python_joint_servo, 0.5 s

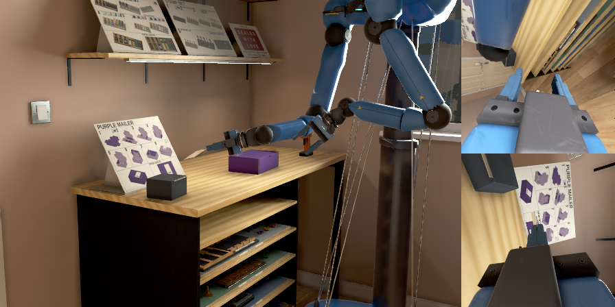R joints -32 13 73 -74 -50 -2, 654 -56 169, 92 -30 -26, 21 -18 96, 0. L joints -43 -41 140 -19 -54 -60, 313 74 197, 69 -28 -66, -64 18 -75, 62. Torso joints 845. Base. Camera 890 2031 493, -15 -98 -16, -99 15 1
right.servo_j([-0.551, 0.235, 1.269, -1.286, -0.871, -0.033])
right.gripper.move(0.000)
left.servo_j([-0.759, -0.717, 2.444, -0.338, -0.943, -1.042])
left.gripper.move(0.062)
torso.move(0.845)
base.move(0.000, 0.000, 0.000)

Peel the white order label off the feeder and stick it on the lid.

right.servo_j([-0.552, 0.247, 1.247, -1.291, -0.870, -0.026])
left.servo_j([-0.722, -0.714, 2.440, -0.304, -0.931, -1.085])
base.move(-0.058, -0.042, -0.092)
